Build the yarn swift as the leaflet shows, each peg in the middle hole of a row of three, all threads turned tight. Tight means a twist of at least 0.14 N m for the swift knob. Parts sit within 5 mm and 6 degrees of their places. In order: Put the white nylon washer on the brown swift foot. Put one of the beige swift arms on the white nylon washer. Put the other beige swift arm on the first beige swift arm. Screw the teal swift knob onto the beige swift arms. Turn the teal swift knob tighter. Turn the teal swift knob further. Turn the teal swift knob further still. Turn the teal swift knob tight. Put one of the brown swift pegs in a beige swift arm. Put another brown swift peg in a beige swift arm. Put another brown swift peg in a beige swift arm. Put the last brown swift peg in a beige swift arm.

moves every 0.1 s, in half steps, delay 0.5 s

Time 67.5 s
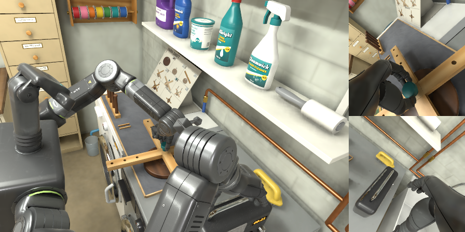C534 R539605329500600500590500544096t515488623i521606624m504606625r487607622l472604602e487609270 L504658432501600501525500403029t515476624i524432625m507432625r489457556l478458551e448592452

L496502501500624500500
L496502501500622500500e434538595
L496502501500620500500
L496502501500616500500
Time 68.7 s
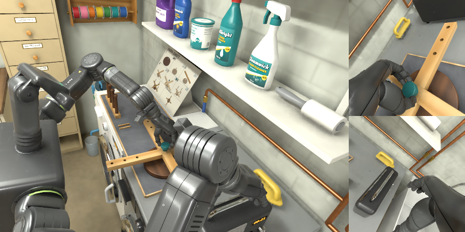C534 R539604329500600500590500544096t515488623i521606624m504606625r487607622l472604602e487609270 L505658433500600500405500531029t516475624i524431625m507432625r489457556l478458551e422608493

L497502503500624500500e582516433
L497502503500624500500e586494419
L497502503500624500500e584480408
L497502503501610502500e568472411
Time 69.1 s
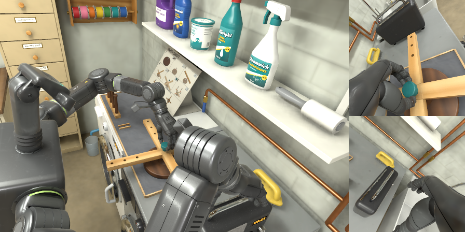C534 R539604329500600500590500544096t515488623i521606624m504606625r487607622l472604602e487609270 L505658432500600500445500584029t515475624i524431625m507431625r489457556l478458551e431628492

L497502503501586502500e549470425
L496502501501568502500e534464438
L496504501501564502500e525442438
L496504501500562500500e519420433
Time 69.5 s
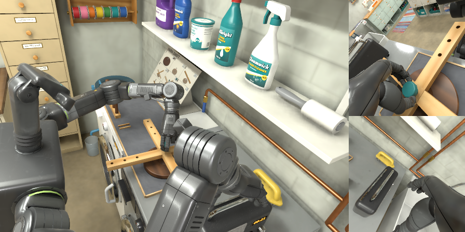C534 R539605329500600500590500544096t515488623i521606624m504606625r487607622l472604602e487609270 L505658432500600500533500594029t515475624i524431625m507431625r489457556l478458551e447629478

L496502501500562500500e512408420
Re499500498 L496502501500562500500e510414406
L498502501502560499500e514430397
L498502501502562499500e507446398
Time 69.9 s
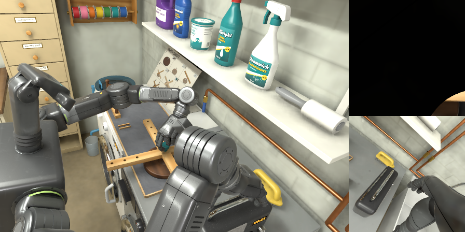C534 R539605329500600500590500544096t515488623i521606624m504606625r487607622l472604602e487609270 L505658432500600500576500565029t514476624i524432625m506432625r489457556l478458551e454621466

L497502503500566500500e505464415
L497502503500552500500
hold
hold
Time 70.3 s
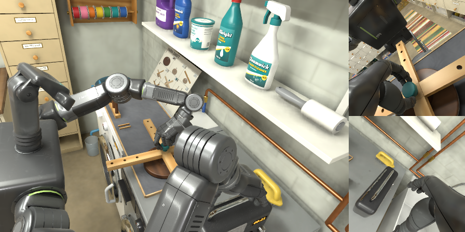C534 R539605329500600500590500544096t515488623i521606624m504606625r487607622l472604602e487609270 L505658432500600500594500535029t514476624i524432625m506432625r489457556l478458551e456604450

hold
hold
L497498500
hold
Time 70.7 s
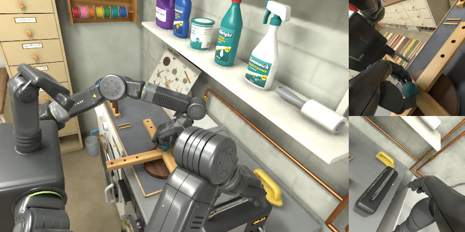C534 R539605329500600500590500544096t515488623i521606624m504606625r487607622l472604602e487609270 L505658432500600500600500499029t514476624i524432625m506432625r489457556l478458551e455599439

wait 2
L498500501500498500500t502479494i499510497m499510496
L497502503500494500500t500492498i500504499m500504499
L497502503500486500500t500501500i500499500m500499500
L497500503500474500500t500501500
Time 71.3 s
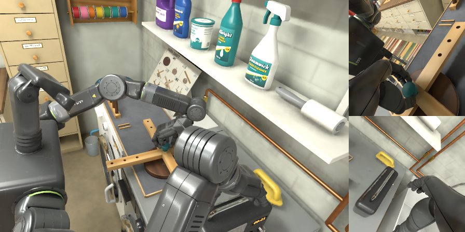C534 R539605329500600500590500544096t515488623i521606624m504606625r487607622l472604602e487609270 L505658432500600500600500498029t514476624i524432625m507432625r489457556l478458551e455599439

L497500503500442500500t501501500i499498500m500498500e500520545
L497500503500408500500t501502500i500498500m500498500e490526583
L495500504500388500500t501505500i500495500m500495500r500500501l500500501e474524610
L495498504499382498500t501506500i500493500m500494500r500500503l500501504e455520625
L496496501499382498500t501504500r500501503l501503504e439520628
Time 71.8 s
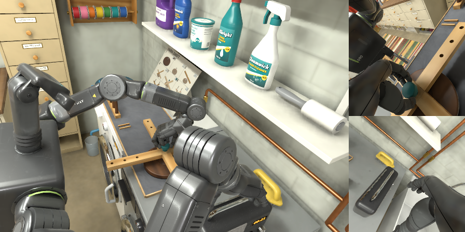C534 R539605329500600500590500544096t515488623i521606624m504606625r487607622l472604602e487609270 L505658432500600501599500511033t513478624i524431625m506430625r489457556l478458551e456600440

L497494500499380498500i500498500r500502506l501501504e428526627
L496494498499382498500r500501504e423528615
L497496500499382498500r500500504l500500502e421532604
L497496500499382498500t500499500r500500502l500500502
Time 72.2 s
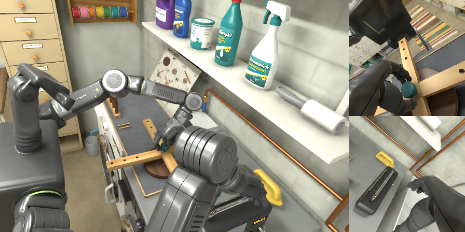C534 R539605329500600500590500544096t515488623i521606624m504606625r487607622l472604602e487609270 L505659433500600501574499567042t514482624i524425625m506425625r490457557l478459552e451604459

L497496500497382497500r500500502
L497496500497384497500r500500502l501500502
L497496500499390496500
L497496500500396497500r500501501e449386457
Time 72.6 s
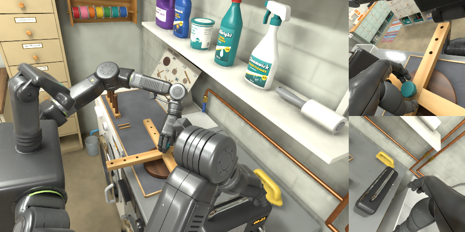C534 R539604329500600500590500544096t515488623i521606624m504606625r487607622l472604602e487609270 L504659433499600501494499600046t515484624i524423625m506423625r490459563l478460556e437609482

L497496497500400500500r500501501l500501501
L496498498500406500500e478358372
L496498501502416499500l500500501
L497496505500426497500e497402348
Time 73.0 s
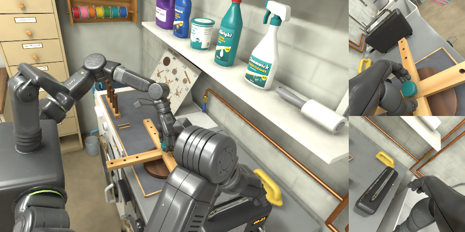C534 R539604329500600500590500544096t515488623i521606624m504606625r487607622l472604602e487609270 L505659433499600500433499574045t515483624i524423625m506423625r490459565l479460559e423600488

L498496504500428497500e504438377
L497498503500420500500e512464396
L497500503500408500500e521484415
L498498501500398500500e534500441
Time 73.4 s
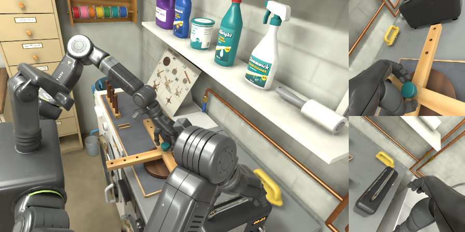C534 R539605329500600500590500544096t515488623i521606624m504606625r487607622l472604602e487609270 L504659432499600500402499521045t515483624i524423625m506423625r490460566l478461560e418574467

L500498500502388499500e550520469
L499498498500384500500e569538490
L497498500500382500500e580556507
L497498500498380501500e590572517
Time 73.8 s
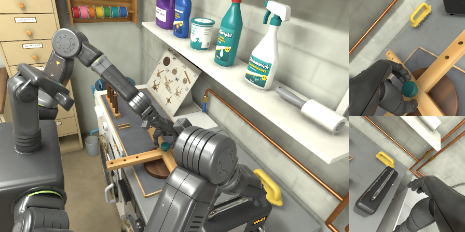C534 R539605329500600500590500544096t515488623i521606624m504606625r487607622l472604602e487609270 L504659433499600499405499469045t515483624i524423625m506423625r490460566l478461560e419565446

L496500498498380501500e594588522
L496500498498382501500e591600524
L494500500498382501500e586610523
L496502501498394501500e568604523
